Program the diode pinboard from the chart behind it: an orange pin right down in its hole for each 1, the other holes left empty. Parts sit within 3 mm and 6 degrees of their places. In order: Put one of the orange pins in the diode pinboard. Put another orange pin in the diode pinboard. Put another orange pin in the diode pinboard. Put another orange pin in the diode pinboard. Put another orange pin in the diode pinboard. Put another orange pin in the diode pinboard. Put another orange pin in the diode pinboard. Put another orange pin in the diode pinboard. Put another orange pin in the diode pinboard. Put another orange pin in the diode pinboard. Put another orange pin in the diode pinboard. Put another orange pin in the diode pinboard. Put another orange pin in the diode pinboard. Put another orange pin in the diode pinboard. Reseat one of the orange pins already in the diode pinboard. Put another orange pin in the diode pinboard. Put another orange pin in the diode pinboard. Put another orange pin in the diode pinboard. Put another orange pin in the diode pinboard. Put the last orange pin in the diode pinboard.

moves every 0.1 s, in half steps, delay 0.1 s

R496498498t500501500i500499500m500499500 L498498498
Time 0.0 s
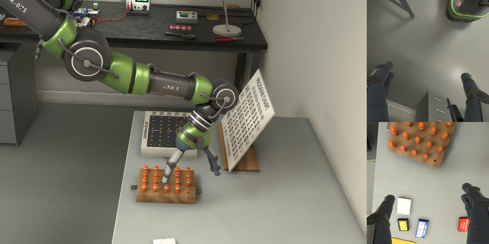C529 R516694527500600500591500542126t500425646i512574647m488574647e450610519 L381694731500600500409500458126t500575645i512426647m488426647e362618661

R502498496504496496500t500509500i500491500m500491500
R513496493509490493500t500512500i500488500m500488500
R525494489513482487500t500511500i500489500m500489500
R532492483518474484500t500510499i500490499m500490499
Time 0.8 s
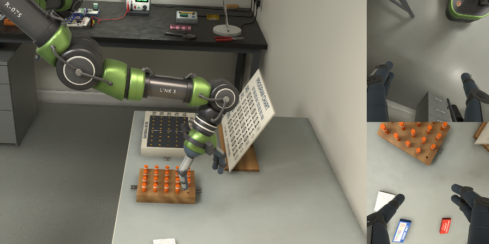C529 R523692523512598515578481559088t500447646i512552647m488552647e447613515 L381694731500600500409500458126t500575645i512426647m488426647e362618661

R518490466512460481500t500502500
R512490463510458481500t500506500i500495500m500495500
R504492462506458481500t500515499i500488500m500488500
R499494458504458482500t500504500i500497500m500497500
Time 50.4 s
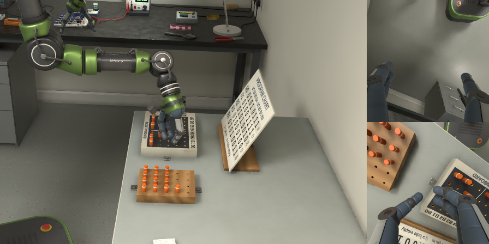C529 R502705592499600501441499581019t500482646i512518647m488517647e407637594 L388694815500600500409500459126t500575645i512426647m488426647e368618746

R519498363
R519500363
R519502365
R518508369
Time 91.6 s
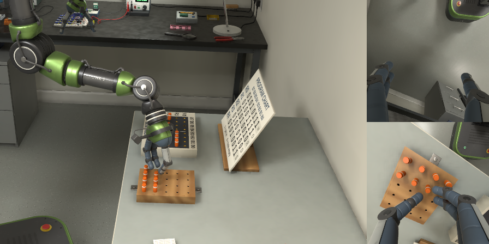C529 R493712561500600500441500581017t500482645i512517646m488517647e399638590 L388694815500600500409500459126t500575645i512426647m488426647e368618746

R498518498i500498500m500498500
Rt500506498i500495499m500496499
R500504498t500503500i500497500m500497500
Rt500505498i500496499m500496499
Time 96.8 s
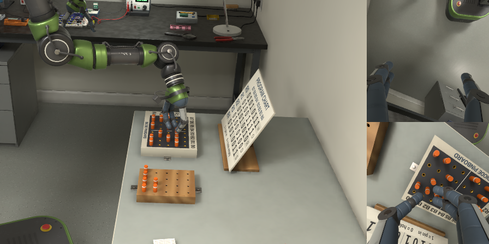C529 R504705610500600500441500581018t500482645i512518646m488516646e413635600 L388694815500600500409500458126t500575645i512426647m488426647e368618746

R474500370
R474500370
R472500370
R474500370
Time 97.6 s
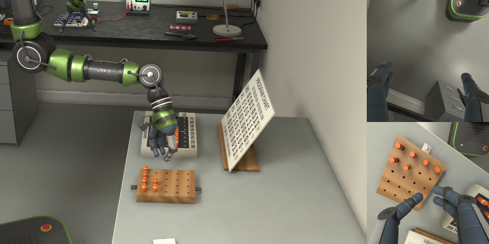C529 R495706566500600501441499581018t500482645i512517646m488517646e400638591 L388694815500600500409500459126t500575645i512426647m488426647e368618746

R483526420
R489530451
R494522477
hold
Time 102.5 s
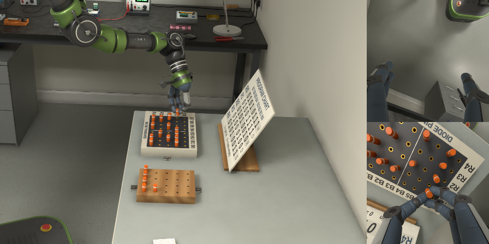C529 R508708649500600500441500581000t500493643i512512647m488499642e428626618 L388694815500600500409500459126t500575645i512426647m488426647e368618746

R490520501
R500524496
R507528493i500473485
R509530491
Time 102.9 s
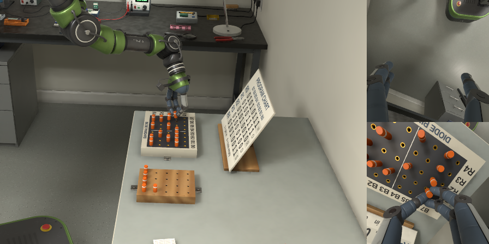C529 R506712650500600500441500581000t500493643i512512646m488499642e428626618 L388694815500600500409500459126t500575645i512426647m488426647e368618746

R505534490
R503530492
Rt500512495i500480491m500495498
R498510496t500504498i500493498m500499499
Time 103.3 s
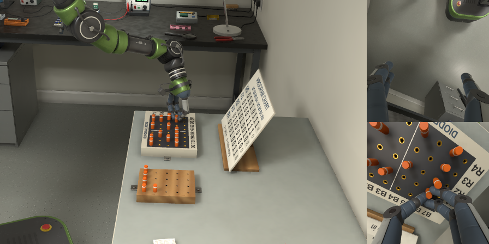C529 R507715649500600500441500581000t500492643i512511645m488499641e432624620 L387694815500600500409500458126t500575645i512426647m488426647e368618746

R498504496t500499500i500501501m500501500
R496498496t500498500i500502501m500502500
R496492498t500497500i500503500m500504500
R496480498t500496500i500504500m500505500
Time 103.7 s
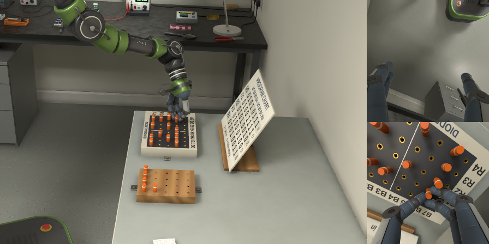C529 R507716649500600500441500581000t500490643i512513646m488500642e432624620 L388694815500600500409500459126t500575645i512426647m488426647e368618746

R496472498t500493501i500505500m500511503
R496462498m500512504
R492458497t500500502i500497500m500504504
R484458496t500502502m500501503
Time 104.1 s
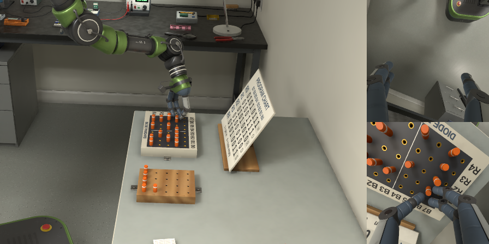C529 R507712649500600500441500581012t500484644i512518646m488509644e429626618 L388694815500600500409500459126t500575645i512426647m488426647e368618745

R474466495i500496500
R464480494t500504500i500496500m500496500
R460490496t500506500i500496501m500495500
R464498496t500506500m500495500
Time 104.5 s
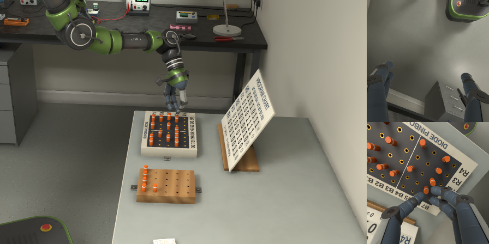C529 R504706649500600500441500581008t500486646i512514646m488510647e424629615 L388694815500600500409500459126t500575645i512426647m488426647e368618746

R474502497t500505500i500495500m500496500
R486502497t500505500i500494500
Ri500494500
Rt500503499i500498499m500498499
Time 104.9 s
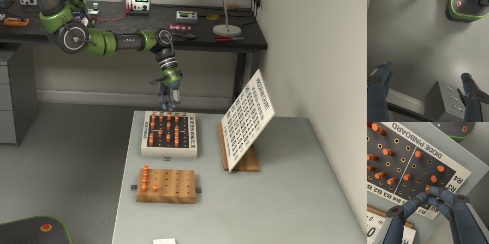C529 R499706649500600500441500581000t500493646i512509647m488505647e420631614 L387694815500600500409500459126t500575645i512426647m488426647e368618746

Rt500509496i500493497m500492497
Rt500513493i500491495m500489495
Rt500518489i500486493m500485492
Rt500510495i500493497m500492496
Rt500505498i500497499m500495498
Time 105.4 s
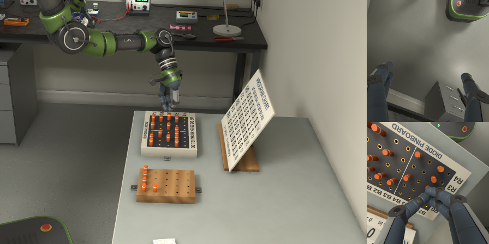C529 R499706649500600500441500581000t500498643i512503645m488502646e420631614 L388694815500600500409500459126t500575645i512426647m488426647e368618746

R498502498t500499501i500501501m500499500
R498506498m500499500
R498514500i500501500m500499500
R498520500t500500499m500500499
R498526498
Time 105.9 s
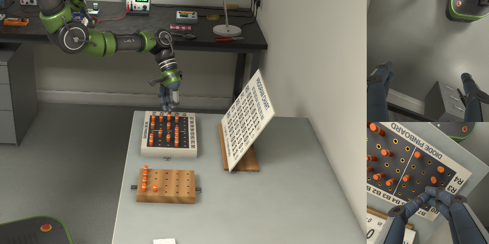C529 R499707649500600500441500581000t500496645i512505646m488504647e420631614 L388694815500600500409500459126t500575645i512426647m488426647e368618746

R498530498t500501499m500499499
R496540496t500509496i500492497m500492497
R496538498t500517490i500485493m500485492
R498530498t500520487i500482490m500481489
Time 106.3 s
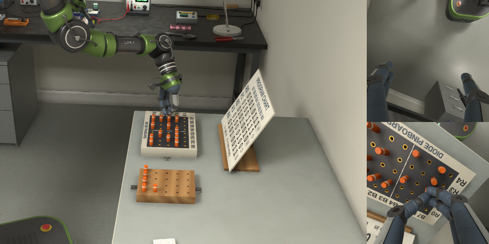C529 R499711649500600500441500581000t500498643i512505646m488504646e421630615 L387694815500600500409500459126t500575645i512426647m488426647e368618746

Rt500516490i500483491m500482490
hold
R494514497t500512494
R494506497
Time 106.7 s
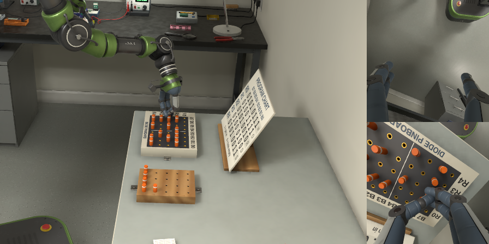C529 R499712649500600500441500581000t500504638i512503644m488502644e422629615 L387694815500600500409500459126t500575645i512426647m488426647e368618746

R494496497t500513494
R494488495
R497472494t500506497i500492495m500491495
R496458483t500490503i500505500m500505500
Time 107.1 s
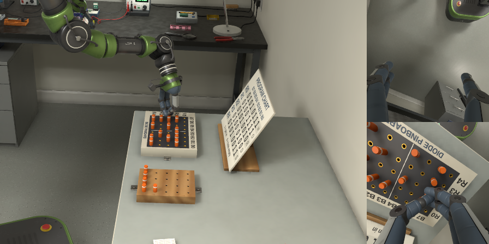C529 R499711649500600500441500581000t500504640i512502644m488501645e421630615 L388694815500600500409500459126t500575645i512426647m488426647e368618746

R493460449t500479505i500514502m500515502
R492474411t500479506i500514502m500515502
R493488381t500481506
R494496367i500506501
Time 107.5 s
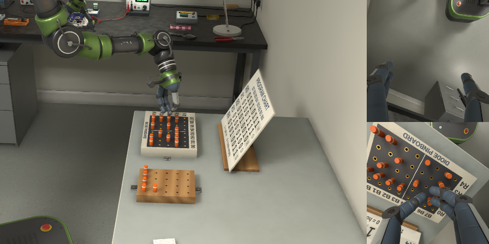C529 R498705640500600500441500581010t500486645i512514646m488513646e416633610 L387694815500600500409500458126t500575645i512426647m488426647e368618746

R493498362
R491500362
R491500364
R491500364
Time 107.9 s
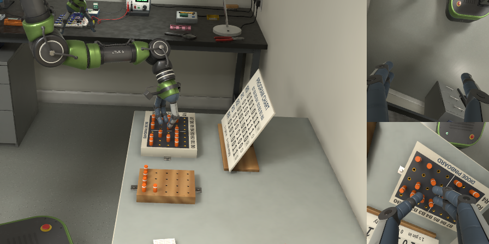C529 R497705617500600500441499581018t500482646i512517647m488517647e408636600 L388694815500600500409500459126t500575645i512426647m488426647e368618746

R491500364
R491500364
R491500364
R491500362
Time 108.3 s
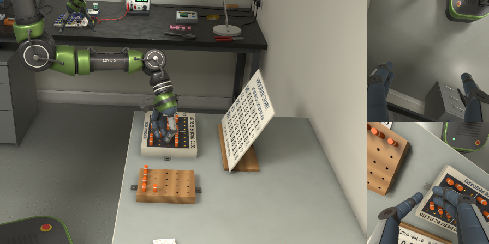C529 R495705594500600501441499581018t500482646i512517647m488517647e401637594 L388694815500600500409500458126t500575645i512426647m488426647e368618746

R493500364
R491500364
R491500364
R491502364
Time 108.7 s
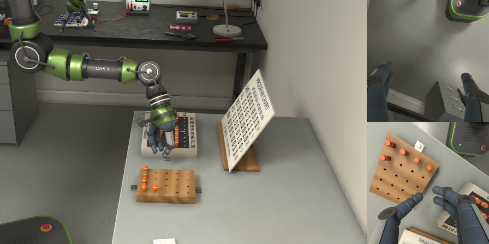C529 R494705571500600501441499581018t500482646i512517647m488517647e399638592 L388694815500600500409500459126t500575645i512426647m488426647e368618746

R492508370
R493518383
R495526413
R496530445
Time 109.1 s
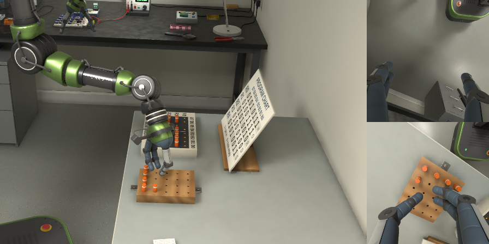C529 R493707550500600501441499581018t500482646i512517647m488517647e401637589 L388694815500600500409500459126t500575645i512426647m488426647e368618746

R497524475
hold
hold
hold
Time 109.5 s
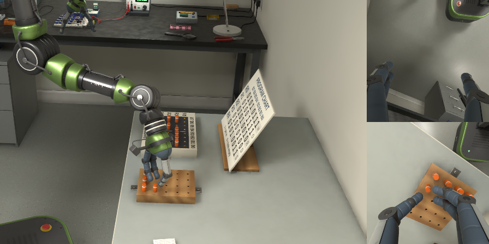C529 R493711545500600500441500581018t500482646i512517647m488517647e403637587 L388694815500600500409500459126t500575645i512426647m488426647e368618746

R498508498
R498518498t500505500i500496500m500495500
R498524498i500495500
R498524498t500506500i500495500m500495500
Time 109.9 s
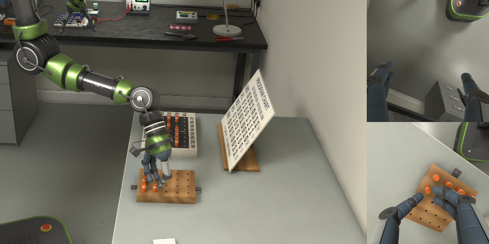C529 R493713545500600500441500581015t500484646i512516647m488516647e403637587 L388694815500600500409500459126t500575645i512426647m488426647e368618746

R498518500t500503499i500498499m500498499
R498512498t500508497i500494498m500494498
Rt500502499i500499499m500498499
R498500498t500504498i500496499m500497499
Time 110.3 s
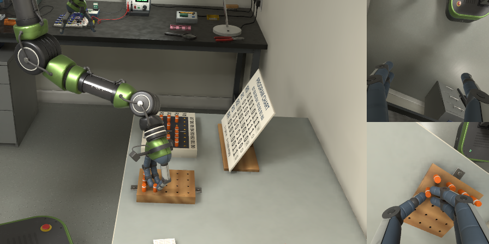C529 R493716545500600500441500581005t500489645i512512646m488510646e404637587 L388694815500600500409500459126t500575645i512426647m488426647e368618746

R498492500t500506498i500493498m500496499
R498480500t500508497i500492497m500495498
R498462500i500492497
R500444502t500509496i500489496m500495498
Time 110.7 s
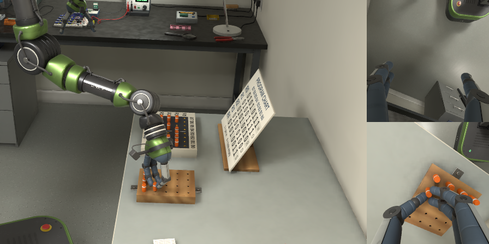C529 R493714545500600500441500581001t500491644i512512646m488506644e403637587 L388694815500600500409500459126t500575645i512426647m488426647e368618746

R508434523t500516492i500483493m500491496
R519432550t500520489i500479490m500488494
R529450584i500478489
R538472609i500476489m500491496
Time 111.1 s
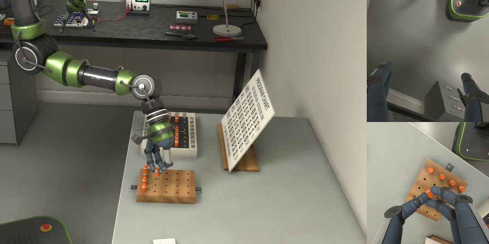C529 R495703550500600500441500581000t500494643i512513647m488501642e402637588 L388694815500600500409500459126t500575645i512426647m488426647e368618746

R545490624
R546496630i500476488
R546498630
R544500628
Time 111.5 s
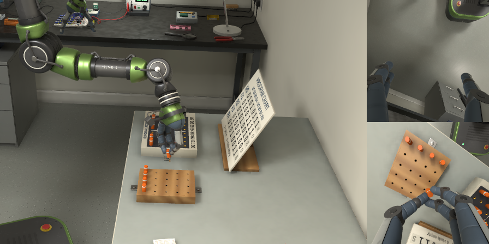C529 R502701571500600499441500581000t500494643i512513647m488500642e405637590 L388694815500600500409500459126t500575645i512426647m488426647e368618746

R545500628
R545502628
R543510621
R538520611
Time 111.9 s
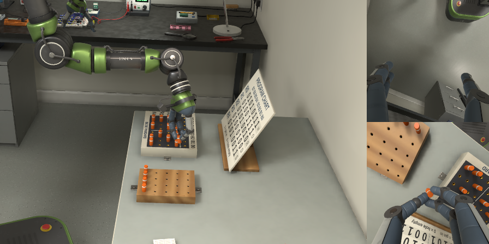C529 R510701593500600499441500581000t500494643i512513647m488500642e413635595 L388694815500600500409500459126t500575645i512426647m488426647e368618746

R528530579t500517491i500475487
R515534546
R506526517
hold
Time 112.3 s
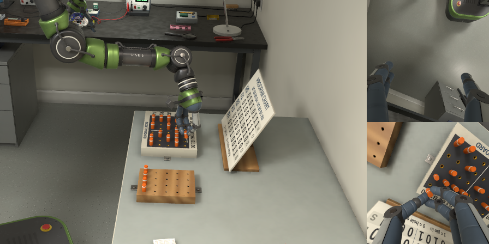C529 R515706607500600499441500581000t500494643i512513647m488500642e422632600 L388694815500600500409500459126t500575645i512426647m488426647e368618746

hold
hold
hold
R490506501
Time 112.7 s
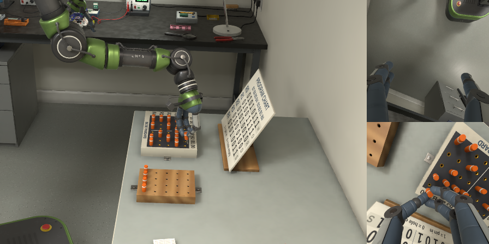C529 R515707607500600500441500581000t500494643i512513646m488500642e423632600 L388694815500600500409500458126t500575645i512426647m488426647e368618746

R484512502
R484518502
R492520499t500516492i500474487
R500524496
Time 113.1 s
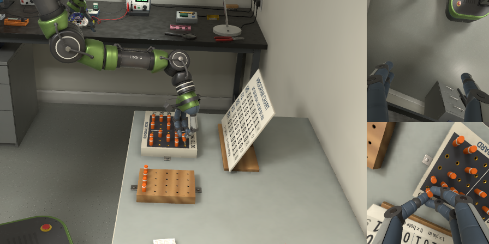C529 R513710607500600500441500581000t500494643i512513646m488500642e421632600 L388694815500600500409500459126t500575645i512426647m488426647e368618746

R507528495
R509532493
R507536495
R505530494
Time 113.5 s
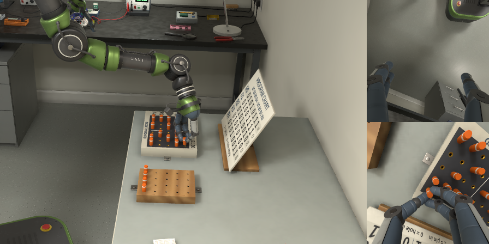C529 R514713607500600500441500581000t500493643i512512646m488499642e424631601 L387694815500600500409500458126t500575645i512426647m488426647e368618746

Rt500513494i500480491m500494497
R498512496t500505498i500493498m500498499
R498504496t500499500i500501500m500501500
R498498498t500498500i500502500m500502500
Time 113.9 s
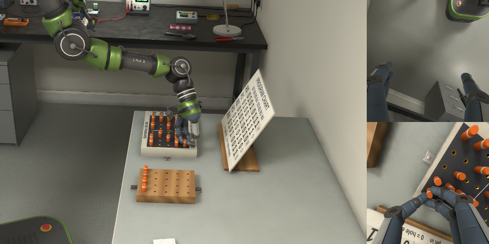C529 R515715607500600500441500581000t500493643i512513646m488500642e426630601 L387694815500600500409500459126t500575645i512426647m488426647e368618746

R498490498t500497500i500503500m500503500
R496470498t500496500i500504500m500504500
R491452491t500493501i500505500m500511502
R470446463t500493501m500512503
